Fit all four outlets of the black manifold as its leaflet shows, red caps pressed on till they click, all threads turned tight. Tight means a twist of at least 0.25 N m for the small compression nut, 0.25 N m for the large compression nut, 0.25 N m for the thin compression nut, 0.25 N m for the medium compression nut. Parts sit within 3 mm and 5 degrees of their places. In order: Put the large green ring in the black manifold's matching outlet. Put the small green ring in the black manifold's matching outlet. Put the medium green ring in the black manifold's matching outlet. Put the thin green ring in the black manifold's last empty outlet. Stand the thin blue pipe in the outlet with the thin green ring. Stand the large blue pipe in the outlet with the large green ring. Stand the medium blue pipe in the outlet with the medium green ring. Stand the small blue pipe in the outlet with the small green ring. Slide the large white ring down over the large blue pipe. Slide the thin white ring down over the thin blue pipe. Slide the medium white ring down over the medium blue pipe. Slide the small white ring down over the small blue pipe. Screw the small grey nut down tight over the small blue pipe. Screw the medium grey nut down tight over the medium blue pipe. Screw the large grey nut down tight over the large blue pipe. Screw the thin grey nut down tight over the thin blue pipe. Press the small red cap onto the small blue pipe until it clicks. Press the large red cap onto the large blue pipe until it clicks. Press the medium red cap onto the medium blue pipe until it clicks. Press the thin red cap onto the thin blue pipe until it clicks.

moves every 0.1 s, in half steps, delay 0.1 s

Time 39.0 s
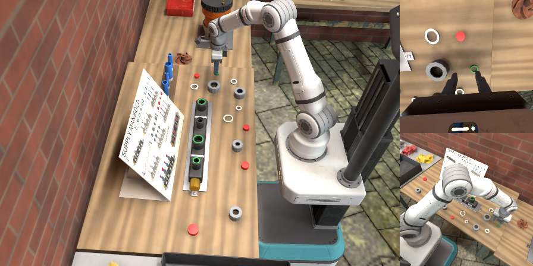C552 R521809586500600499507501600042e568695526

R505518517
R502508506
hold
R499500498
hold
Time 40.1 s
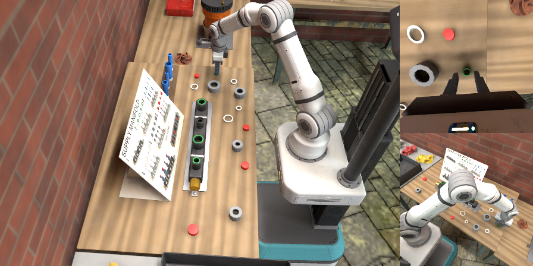C552 R522816590500600500507500600036e566700532

R500514500
hold
hold
hold
hold
R500500500500500500483
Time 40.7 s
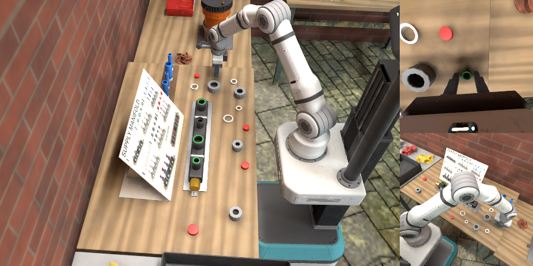C552 R522820590500600500507500600036e565702533

hold
hold
hold
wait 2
R499488498
R498466494500500500495
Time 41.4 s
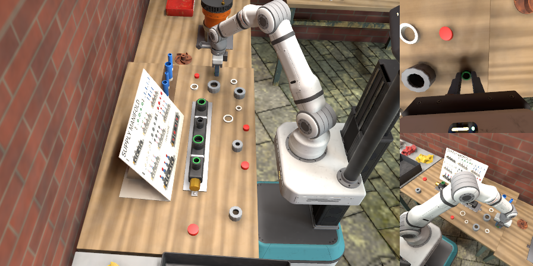C552 R522820590500600500507500600023e565702533

R496446476
R489434451
R483436426
R481446410
R479458404
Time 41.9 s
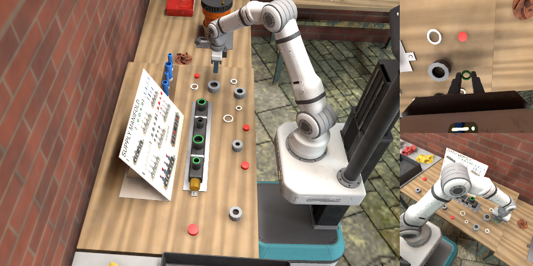C552 R520807580500600500507500600023e568693523

R478468400
R478472398
R478472398
R478472398
R478474398
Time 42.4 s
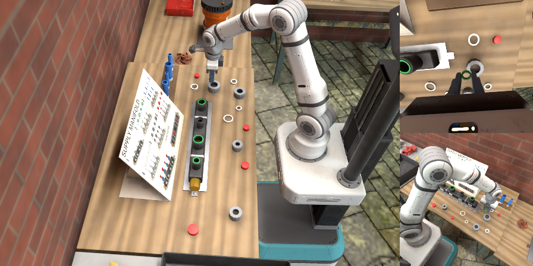C552 R514798554500600501507499600023e571684506

R478474398
R478474398
R476474399
R476474399
R477476396
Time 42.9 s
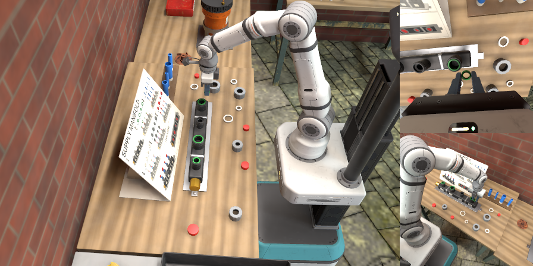C552 R508791527500600501507499600023e575679492

R477480396
R477492405
R480510416
R486522439
R494526469
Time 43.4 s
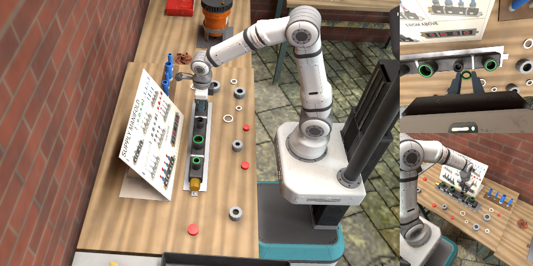C552 R503788501500600501507499600023e577677483

R497520490
hold
hold
hold
R500500500
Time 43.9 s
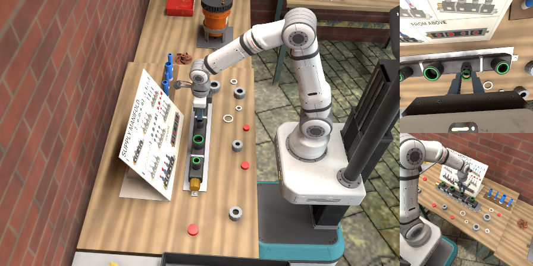C552 R502792497500600500507500600023e574678482

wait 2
R500512500
R501524502
R501526502
R501520502
R502514499
